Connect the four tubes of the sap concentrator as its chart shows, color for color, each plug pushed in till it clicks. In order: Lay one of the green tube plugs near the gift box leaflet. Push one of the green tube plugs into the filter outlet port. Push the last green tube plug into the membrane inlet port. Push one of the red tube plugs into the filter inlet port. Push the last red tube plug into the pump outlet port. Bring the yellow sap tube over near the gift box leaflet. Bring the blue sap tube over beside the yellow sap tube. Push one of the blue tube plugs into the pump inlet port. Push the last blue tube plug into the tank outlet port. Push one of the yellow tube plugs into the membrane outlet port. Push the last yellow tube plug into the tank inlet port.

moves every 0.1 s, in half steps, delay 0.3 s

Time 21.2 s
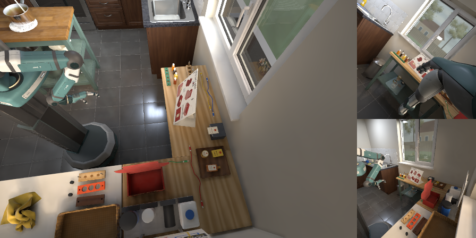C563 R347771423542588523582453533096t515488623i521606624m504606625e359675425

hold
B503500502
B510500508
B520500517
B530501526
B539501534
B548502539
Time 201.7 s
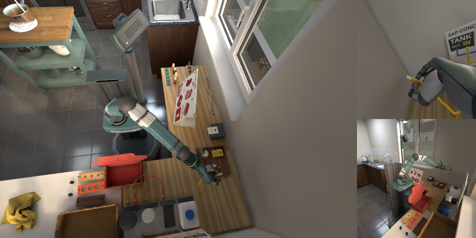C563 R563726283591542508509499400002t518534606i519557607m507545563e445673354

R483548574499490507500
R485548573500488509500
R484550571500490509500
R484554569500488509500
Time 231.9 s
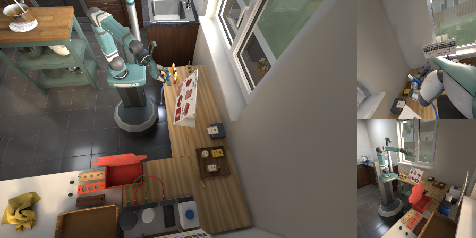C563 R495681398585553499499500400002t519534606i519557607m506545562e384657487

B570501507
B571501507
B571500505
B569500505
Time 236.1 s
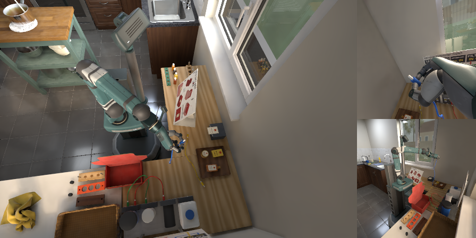C563 R512681309585553504505500400002t517534606i519557607m506545562e396657391

R518532437499510494500
R520536430499510492500
R521540423500512489500
R521544423500510491500
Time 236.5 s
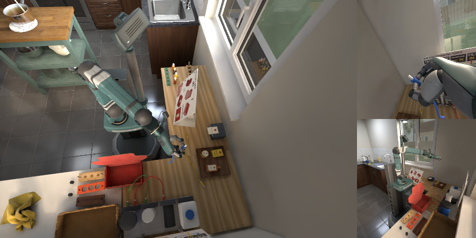C563 R515685300587550500500500400002t517534606i519557607m506545562e402656385

R518544427499510492500
R516542436499508492500
R512542447499506494500
R509540455498506496500
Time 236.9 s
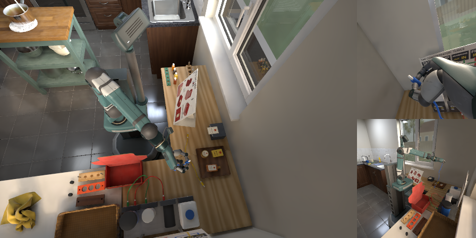C563 R520694284589544494493500400002t517534606i519557607m506545562e413657375

R507542462
R506544469499504498500
R506546473
R506548478500502500500
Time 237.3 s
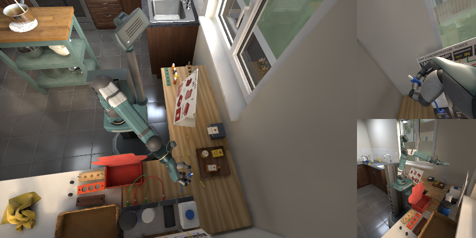C563 R524703273591541490489500401002t517534606i519557607m506545562e420659367

R505550482
R504550498501500502500
R503548521501498502500
R499544546500494504500
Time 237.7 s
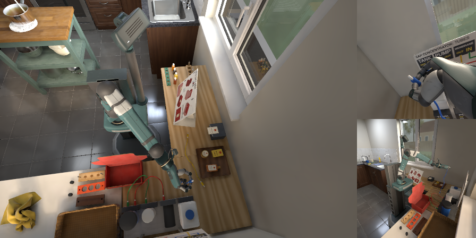C563 R525713268591540488487500401002t517534606i519557607m506545562e425662362

R498540566501490506500
R499538577501490506500
R500540579500488504500t502510496
R500544581501488506500
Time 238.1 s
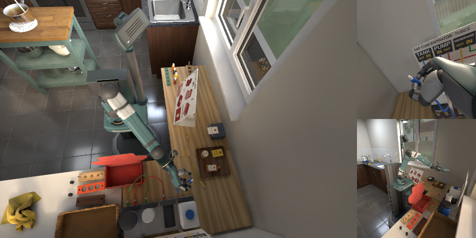C563 R526723274590543491491500400002t517534606i519557607m506545562e425661363

R500544579501488508500
R501546578501486508500
R501548576500486509500
R502552574500486509500
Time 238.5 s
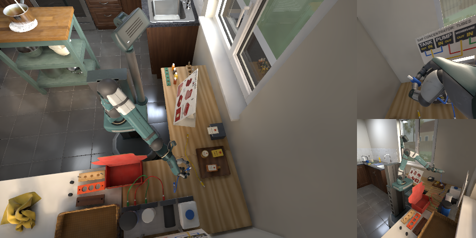C563 R525732291589546499499500400002t518534607i519557607m506545562e423660368

R502554574500486509500
R501556572500486509500
R501556572500484509500
R503558571498484510500
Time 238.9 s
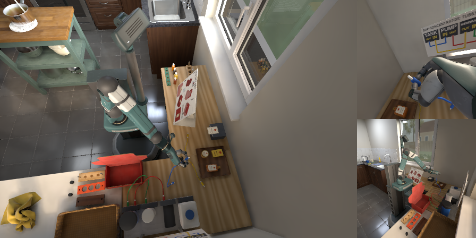C563 R524744307585552508509500400002t518534607i519557607m506545562e423659370

R502558569498484510500
R500560565498484510500
R498560566498484510500
R498562566498484510500
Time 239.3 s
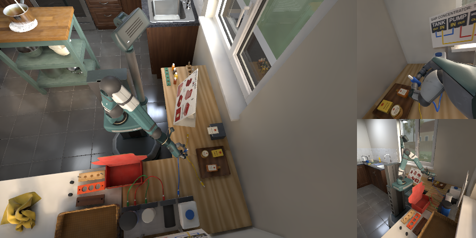C563 R524756322580558516520499402002t518534607i519557607m506545562e428661370

R500564564498484510500
R499566562497482512500
R499566562497482512500
R496566561496482511500
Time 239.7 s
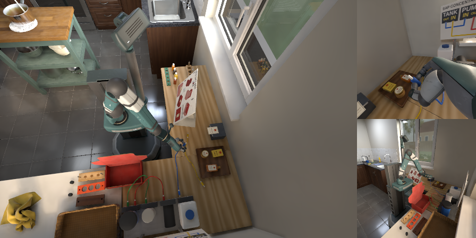C563 R523770336573564524532499405002t518534607i519557607m506545562e435663369

R495570559496482511500
R496570556496482511500
R495570554494482511500
R495570554494482511500
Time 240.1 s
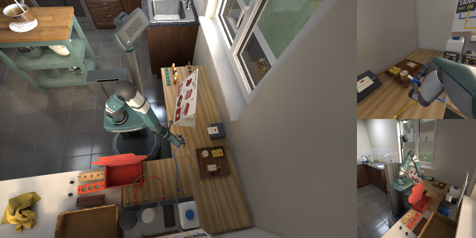C563 R522785349564571531544499410002t518534607i519557607m506545562e446669369

R495572553493482510500
R496572550493482510500
R498570545493482510500
R496562537493484510500
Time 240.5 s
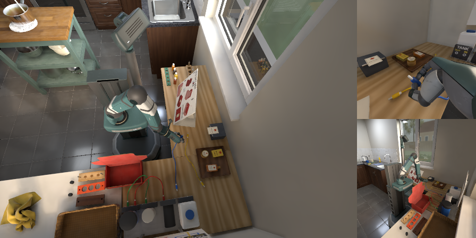C563 R521801361553577536556500417002t518534607i519557607m506545562e459678369

R495554528495488509500
R498542521496490506500
R498530516497492503500
R500516509
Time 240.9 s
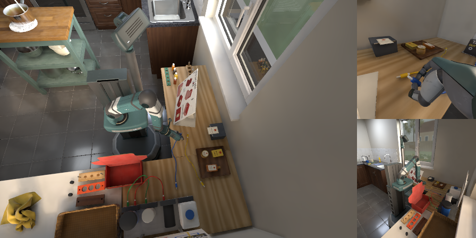C563 R519815370543582538566500425002t518534607i519557607m506545562e469687371

R499504503
R497500499500500500500
Rt502511494i502490495
R500500500
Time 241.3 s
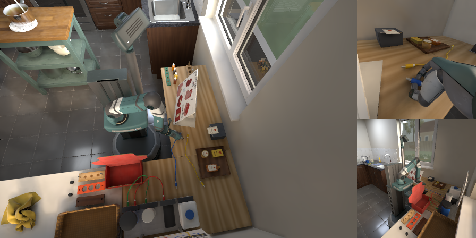C563 R519821372540584538569500428002t518533607i519556606m506545562e472691372

hold
hold
hold
hold
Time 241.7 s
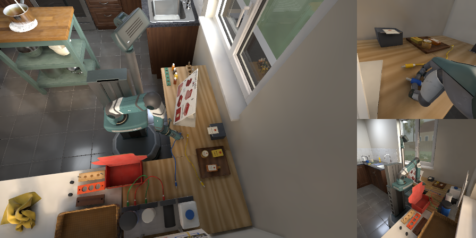C563 R519821372540584538569500428002t518534607i520556607m506545562e471691372

hold
Rt502510495
Rt501505498i500495498
R500498500t500499500i500500501
Rt500498500i500502500
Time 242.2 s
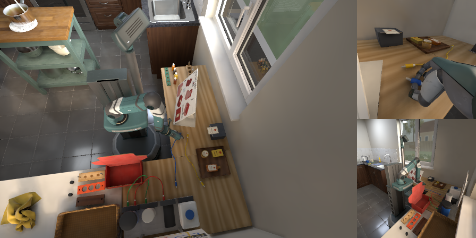C563 R519821372540584538569500428002t518534607i520556607m506545562e471691372

Rt500495501i500504499
Rt500492501i499508499m500499503
Rt499493500i498509500m500499506
Rt500499499i498505501
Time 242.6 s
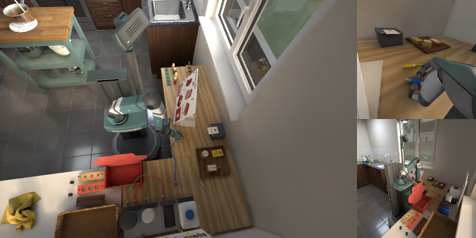C563 R519821372540584538569500428006t518531607i520559607m506545562e471691372

Rm500500506
Rm500500506
Rm500499505
R500486500
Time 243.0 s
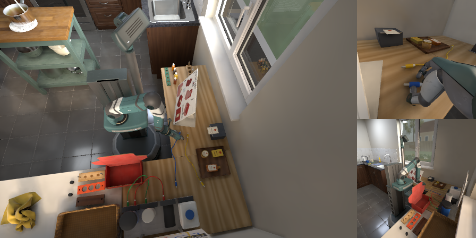C563 R519821372540584538569500428014t517526607i518567608m506544569e471691372

R499464498
R497446484492498501500m500500501
R498440460482494504500
R495446434473490508500
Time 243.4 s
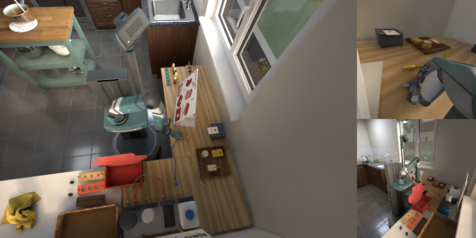C563 R519817372540584538569500428013t518527607i518567608m506543574e469687372

R493456415467488510500
R493466405464486512500
R493474398462486512500
R492482397463486514500
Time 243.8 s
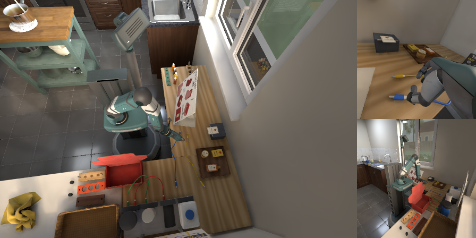C563 R518806359533591524574491434013t518527607i518567608m506543574e457677369

R492486397463484514500
R491492395462484517500
R491496395464484518500
R491500395465484520500
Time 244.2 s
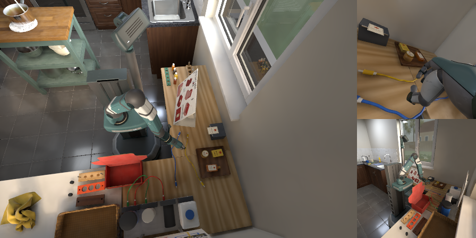C563 R516802337522597501582481446013t518527607i518567608m506543574e451674362

R489500396466484522500
R488502394468484521500
R488502394470484522500
R489502396470484522500
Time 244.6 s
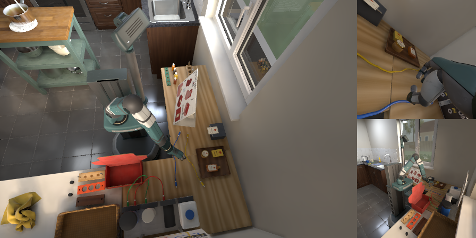C563 R514802314510597477591482462013t518527607i518567608m506543574e450676354

R488504398472484521500
R487504405476486519500
R489504415479488518500
R490504432482490514500
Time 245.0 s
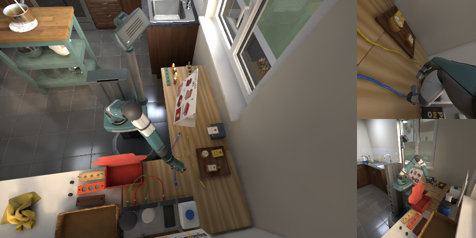C563 R512802291498590457597491477013t518527607i518567608m506543574e449680346

R492502451487492510500
R493500470492496506500
R497500488
hold
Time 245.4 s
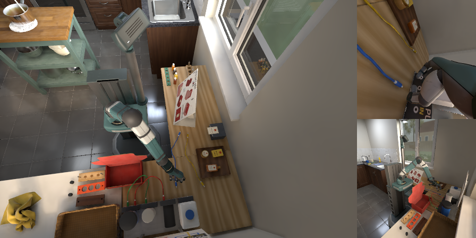C563 R510803275493584446599499485013t518527607i518567608m506543574e449684340

hold
hold
R502520499504502500500
R501542497508506499500
R503554497508506499500
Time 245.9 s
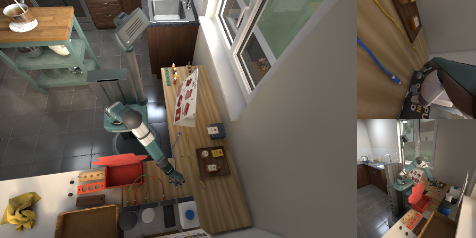C563 R510803274492583444599500486013t518527607i518567608m506543574e449685339

R501552497508506499500
R502542499
R500534500502502499500
R500530500502502499500
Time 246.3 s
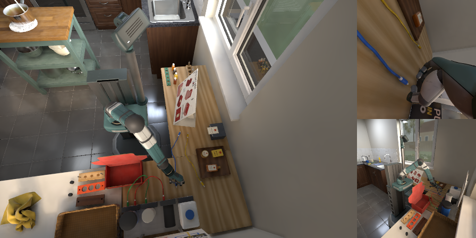C563 R510813273490586450598500481013t518527607i518567608m506543574e453691335

R498528501
R492518501
R485508500500502500500
R480502500
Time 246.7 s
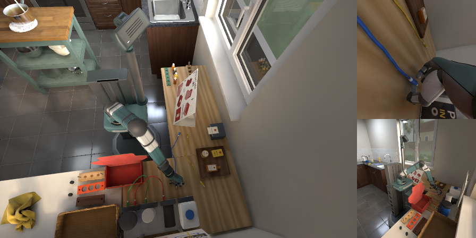C563 R510820273490587451598500480013t518527607i518567608m506543574e455696333

R478502501500504500500
R478502501
R480502500500502500500t500505500i500495500
R487504499500502500500
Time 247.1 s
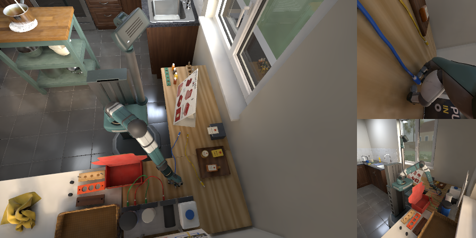C563 R507821273489587451598500478013t518527607i518567608m506543574e454696332

R493504499i500495500
R495504498i500495500
R495504498t500501500
R494504501t500501500i500496500
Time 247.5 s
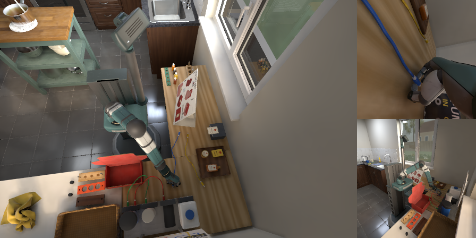C563 R504821273489587451597499477006t517532606i518563607m506543574e453695332

Rt500499500i500499500
Rt501503498i501495498m500500498
Rt501507496i501492496m500500497
Rt501509496i502491496m500500497
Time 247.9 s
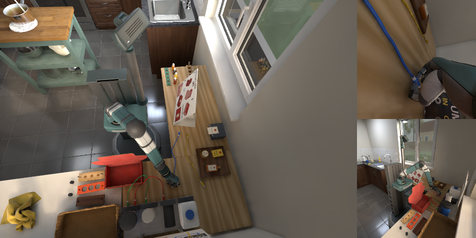C563 R504821273489587451597499477004t517533606i518560608m506543574e453695332

Rt501509497i502490496m500500497
Rm500500497
Rt501509496m500500497
Ri502489495m500500497
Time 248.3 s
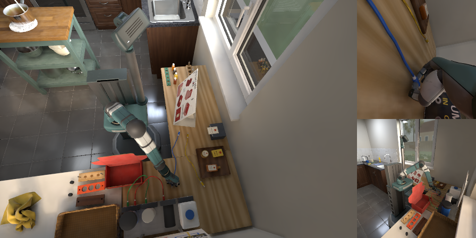C563 R503821273489587451597499477002t518534605i519559607m506543571e453695332

R496494500501498502500t501510495i502489494m500500497
R495474498500498504500
R495460489502492514500t500508497i500490495m500500497
R489458481503482527500t500504499i500493497m500500497
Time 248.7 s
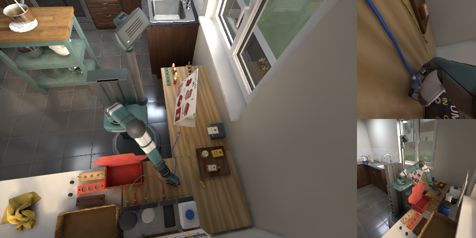C563 R503820273488587451597500477001t518535605i520558608m506544567e453695332

R487470471503476538500i500494497m500501498
R485484465507470541500t500503499m500501498
R488494462509470540500m500501499
R492498458510474533500t500505498i501493496
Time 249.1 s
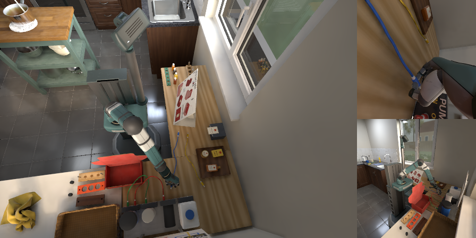C563 R501813270479584451598518488001t518535606i519558608m506544564e449690334

R497500458508480523500t500506497i501492495
R501500462505486515500t501508497i502491495
R502500475504492509500t501509496i502490494
Rt501507497i502491495
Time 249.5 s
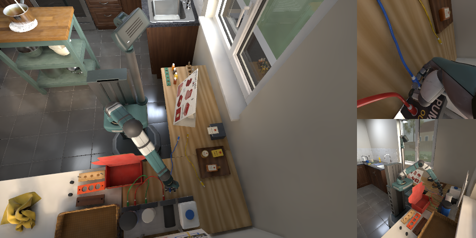C563 R499812261468581450591541509002t518534606i518558608m506545563e450695330

Rt500503499i500495497
hold
hold
Ri501495496
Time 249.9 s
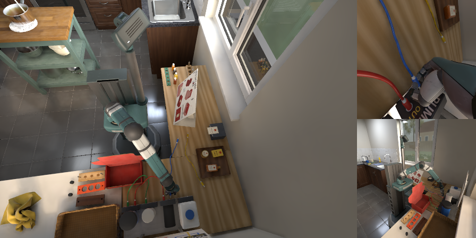C563 R499812258466580451588545513002t518534606i519558608m506545563e450697328

hold
hold
hold
hold
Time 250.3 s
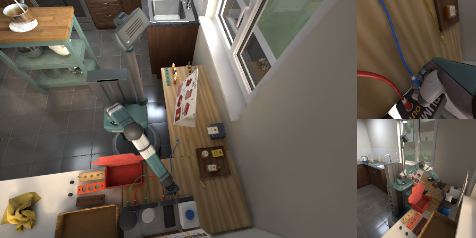C563 R499812258466580451588545513003t518534606i518558608m506545563e450697328

hold
R499498494
R501494488t500505498i501494497
R503496488
R503500492
R501504493500500500500
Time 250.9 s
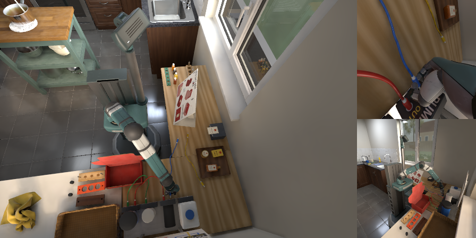C563 R499812257466580451588545512003t518534606i518558608m506545563e450697327

R499502494
R500500496
R502498495
hold
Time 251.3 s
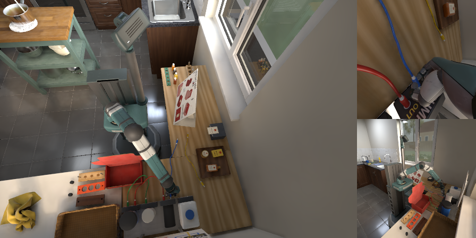C563 R500812255466580451588545512002t518534606i518558608m506545563e450699327

Ri502493496
R499500498t500506498i502492495
Rt500508497i502491494
Rt499504498i500494496
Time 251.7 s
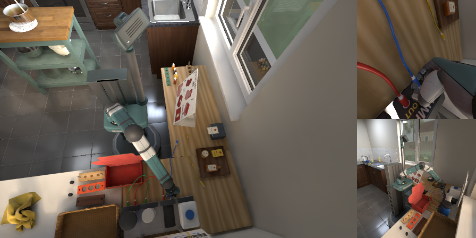C563 R500812254466580451588545512002t518534606i518558608m506545563e451699326

Rt500505498i501493496
Rt500507498i501491495
Rt500508497i502490494
Rt500511495i502488492
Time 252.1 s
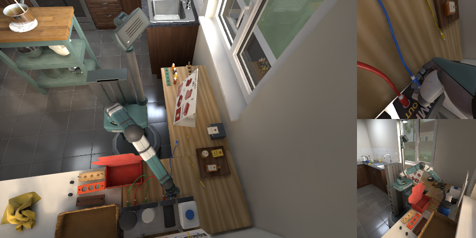C563 R500812254466580451588545512002t518534606i518558608m506545563e451699326

R501498497t501514493i503485490
R501496497
R502496495
R502498495i502484490
